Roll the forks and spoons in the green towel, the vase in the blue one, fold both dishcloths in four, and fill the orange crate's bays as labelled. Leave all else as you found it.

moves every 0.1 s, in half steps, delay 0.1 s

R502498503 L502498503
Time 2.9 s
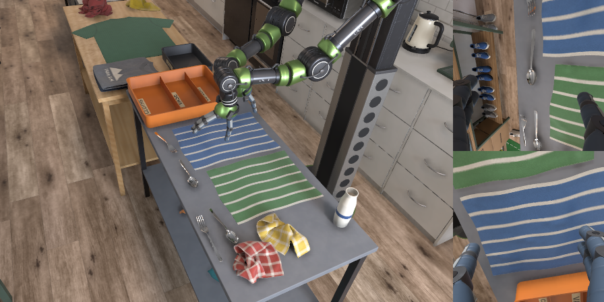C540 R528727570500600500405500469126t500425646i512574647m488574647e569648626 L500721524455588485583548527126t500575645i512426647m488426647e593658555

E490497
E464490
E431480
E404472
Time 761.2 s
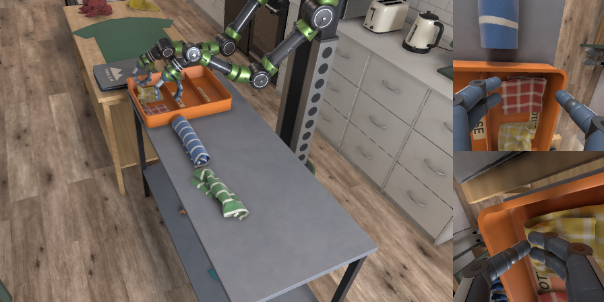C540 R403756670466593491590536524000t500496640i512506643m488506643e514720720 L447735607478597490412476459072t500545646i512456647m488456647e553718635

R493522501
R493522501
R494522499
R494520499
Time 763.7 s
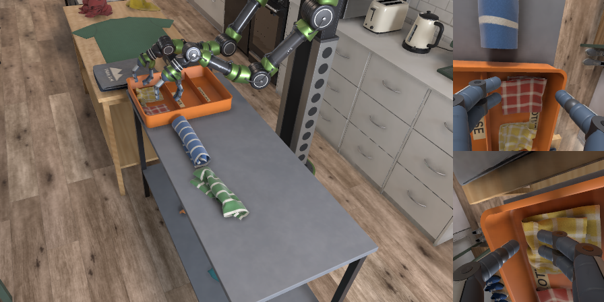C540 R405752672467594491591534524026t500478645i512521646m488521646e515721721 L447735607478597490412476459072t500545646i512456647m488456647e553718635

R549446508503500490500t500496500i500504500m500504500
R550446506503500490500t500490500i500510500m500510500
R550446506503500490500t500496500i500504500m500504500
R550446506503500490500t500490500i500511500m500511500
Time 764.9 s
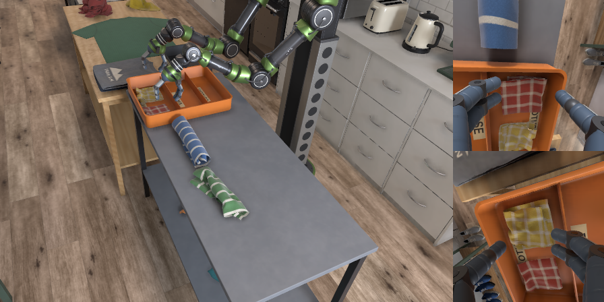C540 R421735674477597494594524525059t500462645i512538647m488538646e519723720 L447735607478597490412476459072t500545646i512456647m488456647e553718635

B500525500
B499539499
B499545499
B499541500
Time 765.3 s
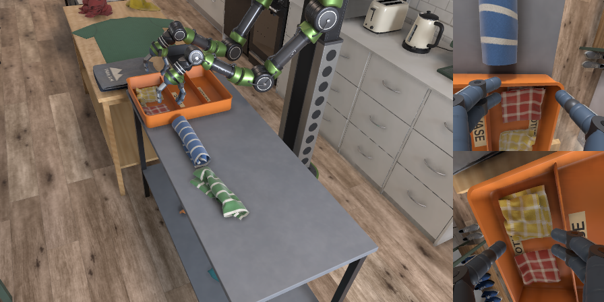C540 R426735664477597493594524525059t500462645i512538647m488538646e523723712 L452735597478597490412476459072t500545646i512456647m488456647e557718627

B500529500
B500512500
hold
hold
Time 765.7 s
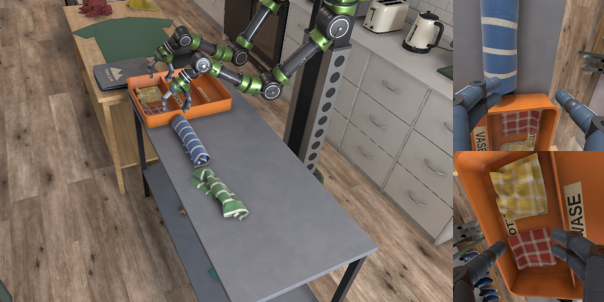C540 R432734652476597494594524525059t500462645i512538647m488538646e529723700 L457735585478597491412476459072t500545646i512456647m488456647e563718615

hold
hold
hold
hold
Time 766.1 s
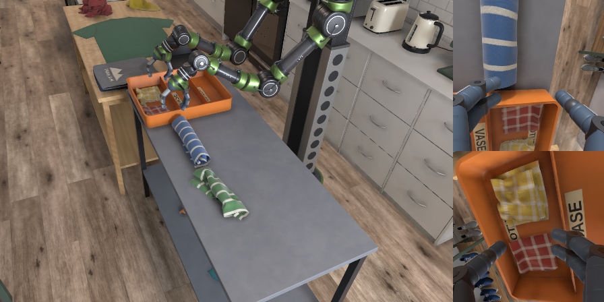C540 R431735655477597494594524525059t500462645i512538647m488538646e528723701 L456735588478597490412476459072t500545646i512456647m488456647e563718616

hold
hold
hold
hold
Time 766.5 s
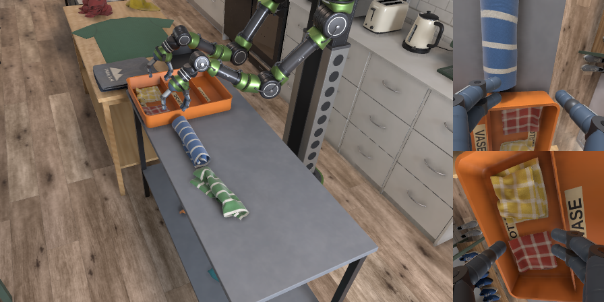C540 R431735654477597494594524525059t500462645i512538647m488538646e528723701 L456735587478597491412476459072t500545646i512456647m488456647e563718615

hold
hold
R517492530501506498500 L515502492498500504500t500509500i500491500m500491500
R529488560499512497500 L525506485497498505500t500517500i500483500m500483500
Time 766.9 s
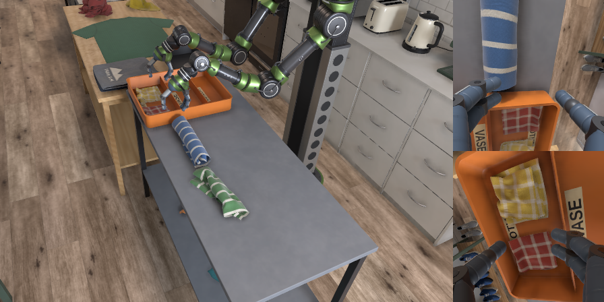C540 R431735655477597494594524525059t500462645i512538647m488538646e528723701 L456735587478597491412476459072t500545646i512456647m488456647e563718616

R538484583500516496500 L534510481497498507500
R543484587500518496500 L536510480497498507500
R543484587502518496500 L537512478497498507500
R541484586502518496500 L535512477497496507500
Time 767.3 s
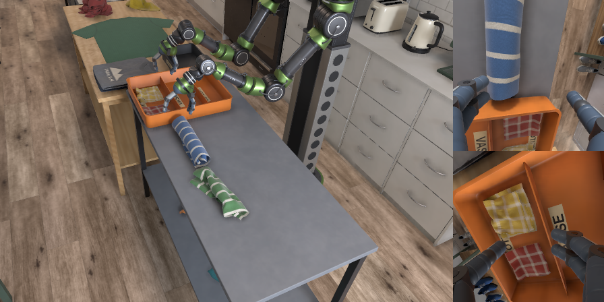C540 R437732669478598496596522515059t500462645i512538647m488538646e532727706 L462736584474596488413471459104t500561646i512440647m488440647e568722615

R539484585502518496500 L535512477497496507500
R539484585500518496500 L535512477494498508500
R541484586501518494500 L535510477494498508500
R544484585501516494500 L537512478497498507500
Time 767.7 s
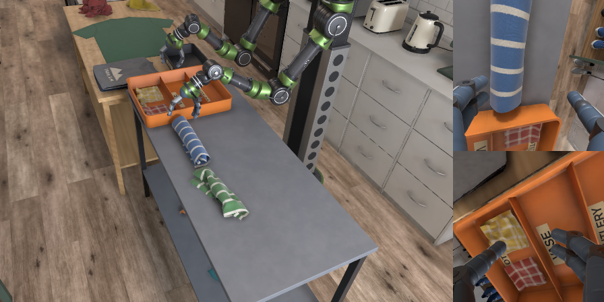C540 R444730684480598498598520505059t500462645i512538647m488538646e537730711 L468739580470594485416466458105t500561646i512440647m488440647e575726615

R542484584503516495500 L536510480497498507500
R541484586502518496500 L535512477497498507500
R541484586502518496500 L535512477497498507500
R541484586500518496500 L535512479497496507500
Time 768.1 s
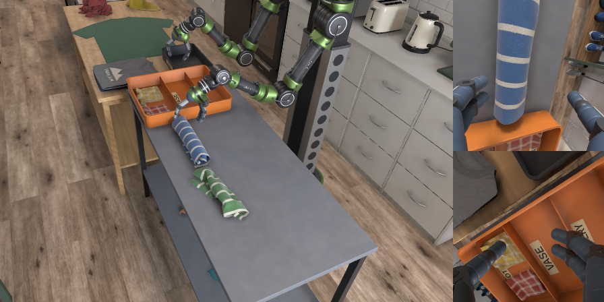C540 R452727699483598500598517494059t500462645i512538647m488538646e540732716 L473741575466592483418462458105t500561646i512440647m488440647e582730616

R541486586501518494500 L534510479496496509500
R539486581500516496500 L535510479495498506500
R529490556502512496500 L525506485497498505500
R516494527
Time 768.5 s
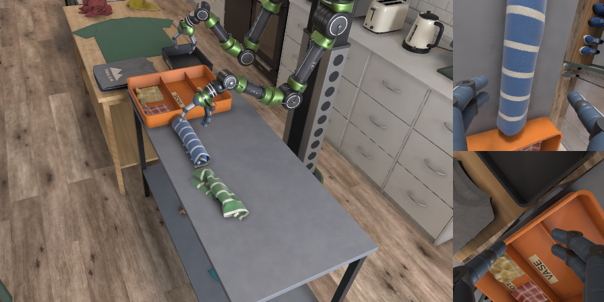C540 R459725714486599502598514484059t500462645i512538647m488538646e543734721 L479743572462590480420457458105t500561646i512440647m488440647e589733616

hold
hold
hold
L500516500501500498500t500497500i500504500m500504500
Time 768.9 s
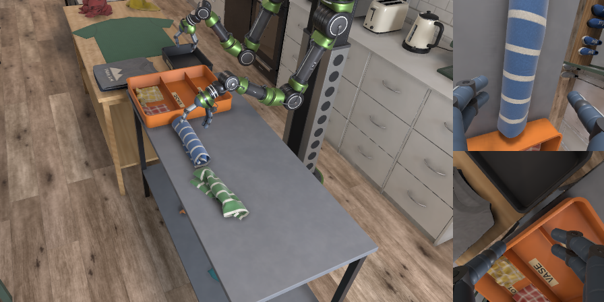C540 R459725716486599503597514483059t500462645i512538647m488538646e543734722 L480743571461590480421456457105t500561646i512440647m488440647e591734616

L499532497502502496500t500496500i500505500
L497544496503502495500m500505500
L496546494503502493500t500496500i500504500
L495544496503500493500t500495500i500504500m500504500
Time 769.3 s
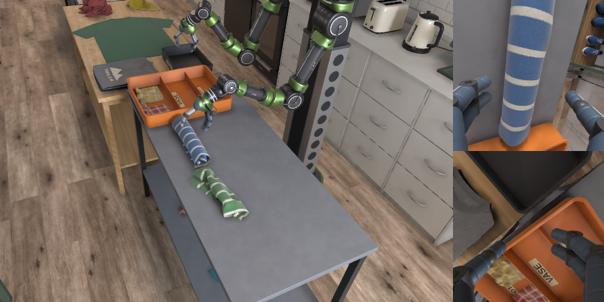C540 R460724716486599503597514483059t500462645i512538647m488538646e543734722 L479749571463591481420459457097t500558646i512444647m488444647e591734616

L495542496503500495500t500498500i500503500
L495536497502500496500t500496500i500505500m500505500
L494532495t500498500i500502500m500502500
L494528495t500489500i500508500m500508500
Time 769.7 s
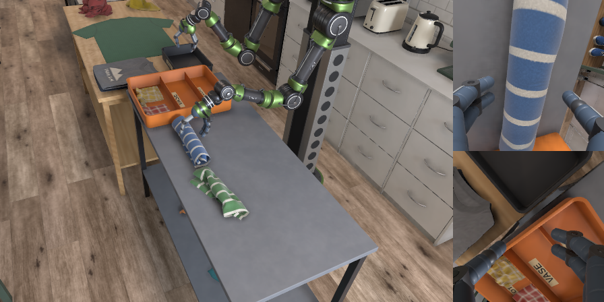C540 R459724716486599503597514483059t500462645i512538647m488538646e543734722 L478757570467593482418462457088t500554646i512448647m488448647e590733616

L494526495t500498500i500502500m500502500
L493524497t500489500i500509500m500509500
L493522497t500503500i500498500m500498500
L496516498m500498500
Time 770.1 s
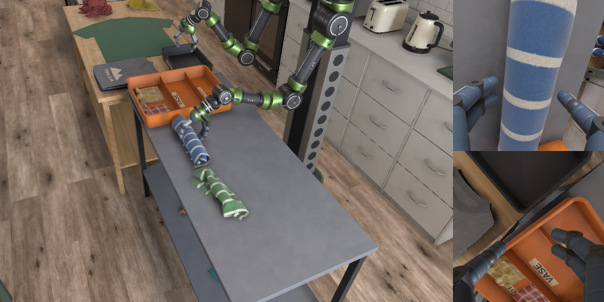C540 R459724716486599503597514483059t500462645i512538647m488538646e543734722 L476762569467593483418463457074t500546646i512454647m488454647e590733615

hold
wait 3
Lt500499500i500502500m500502500
Lt500490500i500508500m500508500
Lt500498500i500502500m500502500
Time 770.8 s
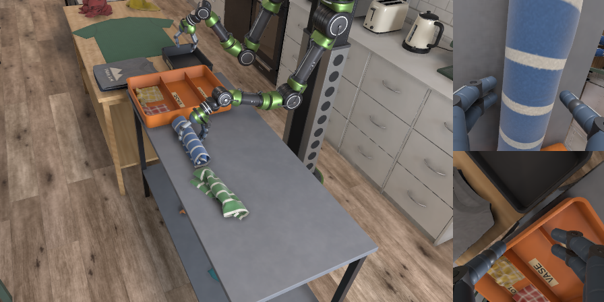C540 R459724716486599503597514483059t500462645i512538647m488538646e543734722 L476763569467593483418462457083t500551646i512451647m488451647e589733615

Lt500488499i500510500m500509500
Lt500500499i500501500m500501500
Lt500494500i500505500m500505500
Lt500501500i500501500m500501500
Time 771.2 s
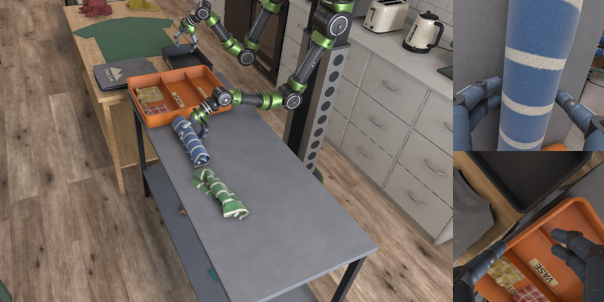C540 R459724716486599503597514483059t500462645i512538647m488538646e543734722 L476763569467593483418462457066t500541645i512458647m488458647e589733615

hold
Lt500496500i500503500m500503500
Lt500486498i500510499m500510499
Lt500477495i500517497m500517497
Lt500475494i500519497m500520497
Lt500475494m500521497
Lt500475494i500520497
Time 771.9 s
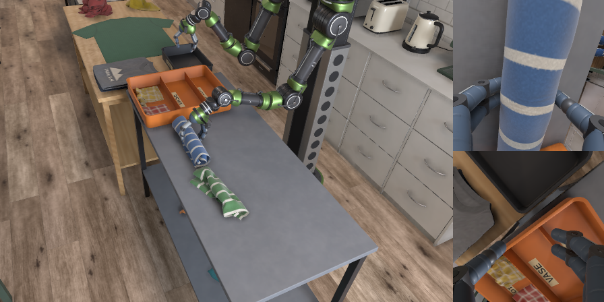C540 R459725716486599503597514483059t500462645i512538647m488538646e543734722 L476763569467593483418462457061t500538645i512461647m488459647e589733615

Lm500522496
Lt500497500i500502500m500502500
Lt500488499i500510499m500510499
Lt500478495i500517497m500517497
Lt500474493i500521496m500521496
hold
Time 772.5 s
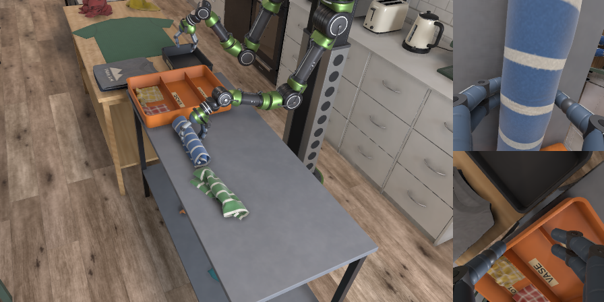C540 R459724716486599503597514483059t500462645i512538647m488538646e543734722 L476763569467593483418462457061t500538645i512461647m488459647e589733615

L502496501m500521497
L502492501499500502500t500475494
L504488502
L504486500498500504500
L504484500498500504500
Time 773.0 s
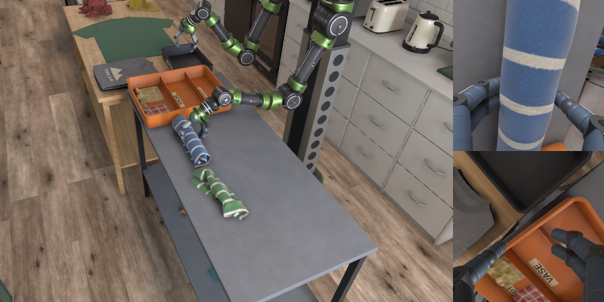C540 R459725716486599503597514483059t500462645i512538647m488538646e543734722 L476763569466592482418462457061t500538645i512461647m488459647e590733616

L504482502497500505500
L505478503497500505500
L507476503497500505500
L507472503497500505500
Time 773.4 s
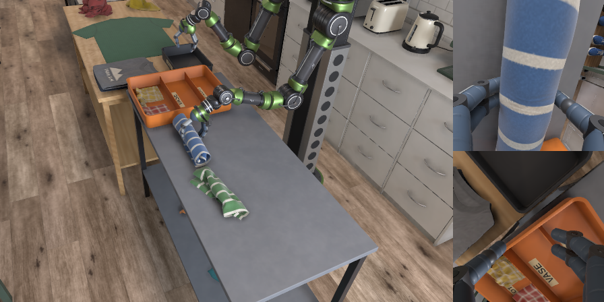C540 R459724716486599503597514483059t500462645i512538647m488538646e543734722 L476760569464591481419459457061t500538645i512461647m488459647e591733616

L507470503497500507500
L505468503495500506500
L506468501494500508500
L506468501496500509500
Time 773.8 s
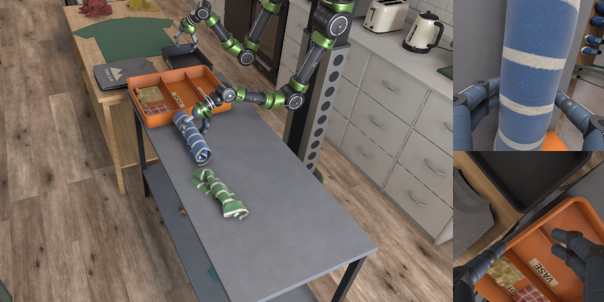C540 R459724716486599503597514483059t500462645i512538647m488538646e543734722 L477755569460589479421455458061t500538645i512461647m488459647e592734617

L508468502496500509500
L507474503
hold
hold
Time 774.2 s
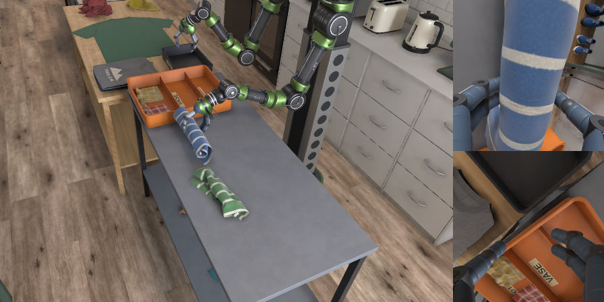C540 R459724716486599503597514483059t500462645i512538647m488538646e543734722 L478750569456587477423450459061t500538645i512461647m488459647e594735617

hold
L503496499
hold
hold
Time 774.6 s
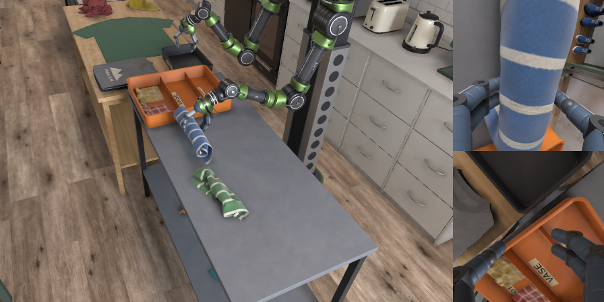C540 R459725716486599503597514483059t500462645i512538647m488538646e543734722 L478750570456587477423450460061t500538645i512461647m488459647e594735617

hold
L502496501
hold
hold
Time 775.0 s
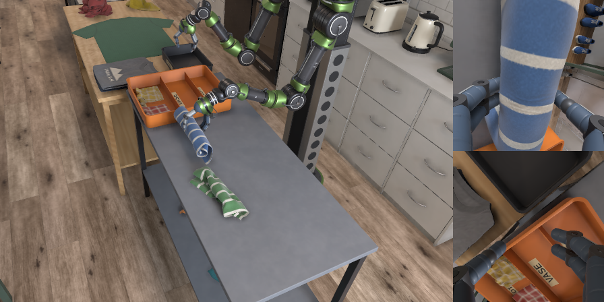C540 R459724716486599503597514483059t500462645i512538647m488538646e543734722 L478750569456587477423450459061t500538645i512461647m488459647e594735617

hold
hold
hold
hold
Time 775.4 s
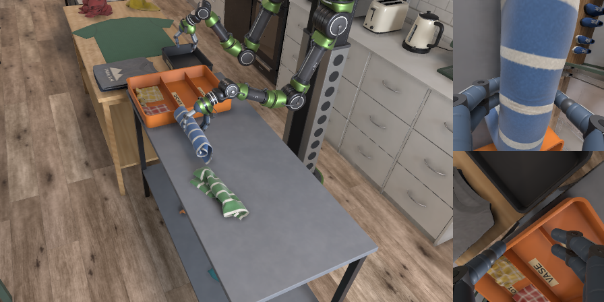C540 R459725716486599503597514483059t500462645i512538647m488538646e543734722 L478750570456587477423450459061t500538645i512461647m488459647e594735617

hold
L505480503499500502500
L508464506
L511450510498500504500
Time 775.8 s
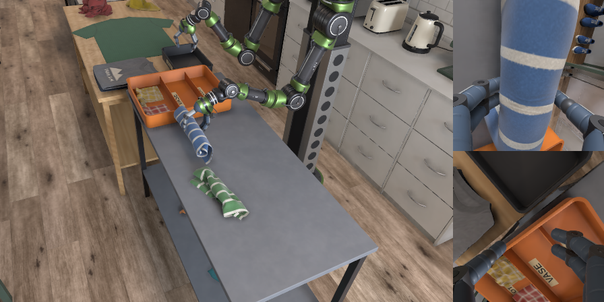C540 R459725716486599503597514483059t500462645i512538647m488538646e543734722 L478749570456587477423450460061t500538645i512461647m488459647e594735617

L512448512
L512448512498500504500
L510448511
L509450513
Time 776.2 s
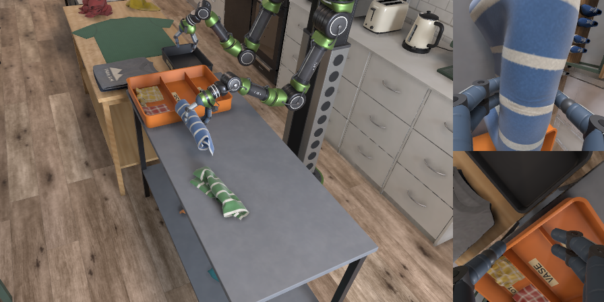C540 R459724716486599503597514483059t500462645i512538647m488538646e543734722 L480741571454586476424449460061t500538645i512461647m488459647e594735618

L507454517499500502500
L505460527
L501464536
L496468545
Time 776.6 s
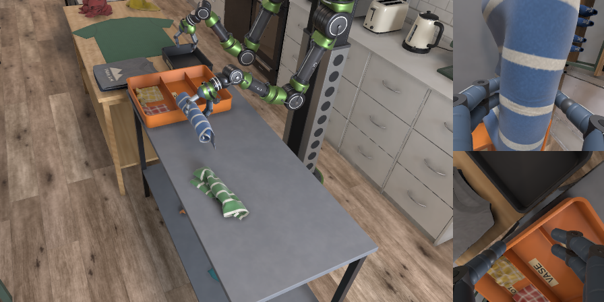C540 R459725716486599503597514483059t500462645i512538647m488538646e543734722 L480733574453585476425447460061t500538645i512461647m488459647e593734618

L494470550
L492476554
L490478557
L487482560
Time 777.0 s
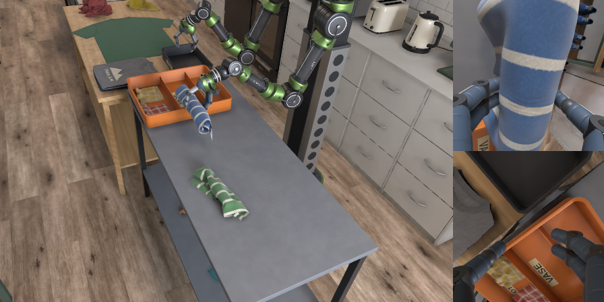C540 R459725716486599503597514483059t500462645i512538647m488538646e543734722 L479728583453585476425447460061t500538645i512461647m488459647e591734620

L485486564
L481494568
L479496572
L477498571
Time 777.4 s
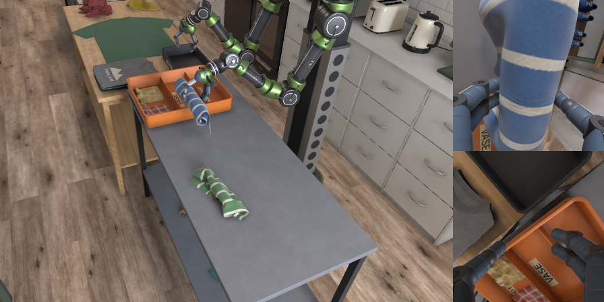C540 R459725716486599503597514483059t500462645i512538647m488538646e543734722 L476726594453585476425447460061t500538645i512461647m488459647e588733623

L477496571
L477496571
L478496574
L478498574
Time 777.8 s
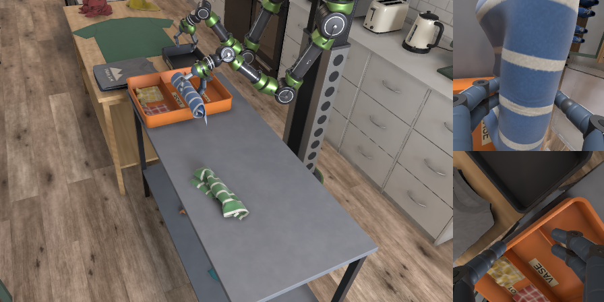C540 R459725716486599503597514483059t500462645i512538647m488538646e543734722 L472726607453585476425447460061t500538645i512461647m488459647e585732627

L479496572
L479498572
L477496571
L477496571
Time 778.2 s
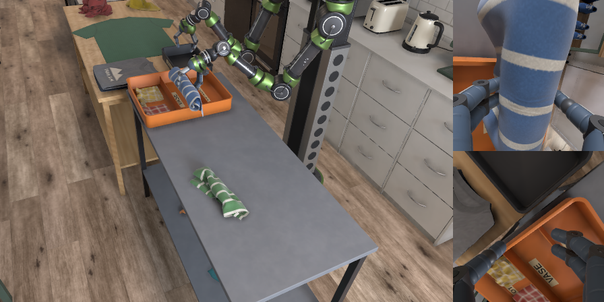C540 R459725716486599503597514483059t500462645i512538647m488538646e543734722 L467726620453585476425447460061t500538645i512461647m488459647e581730632

L478498569
L479496572
L479496572
L477496571
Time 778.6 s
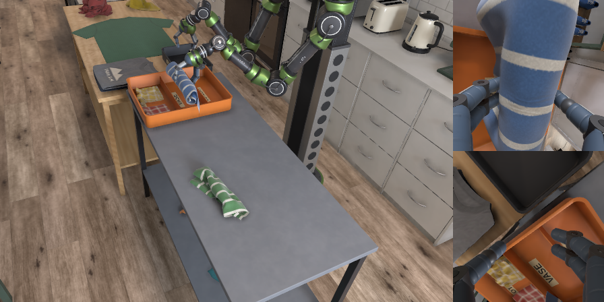C540 R459725716486599503597514483059t500462645i512538647m488538646e543734722 L463726632453585476425447460061t500538645i512461647m488459647e577728637

L478498569
L479498567
L482498565
L485502555
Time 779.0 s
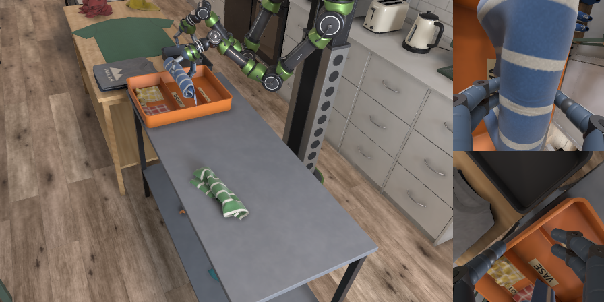C540 R459725716486599503597514483059t500462645i512538647m488538646e543734722 L458726645453585476425447460061t500538645i512461647m488459647e572724643

L487504547
L490508540
L490510535
L492512531
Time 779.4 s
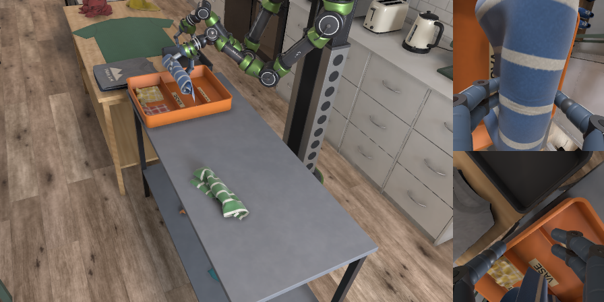C540 R459725716486599503597514483059t500462645i512538647m488538646e543734722 L455727654453585476425447460061t500538645i512461647m488459647e570721647

L494516526
L498520519
L499524511
L501530507
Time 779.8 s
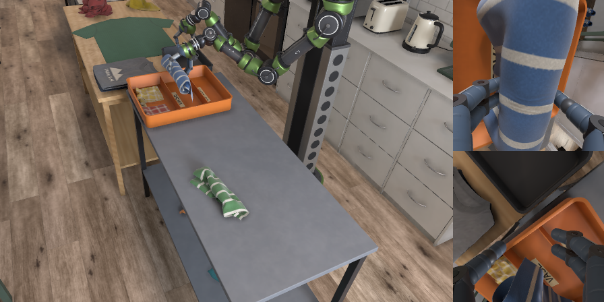C540 R459725716486599503597514483059t500462645i512538647m488538646e543734722 L453731659453585476425447460061t500538645i512461647m488459647e569720649

L501532503
L502534501
L503534499
L504536500
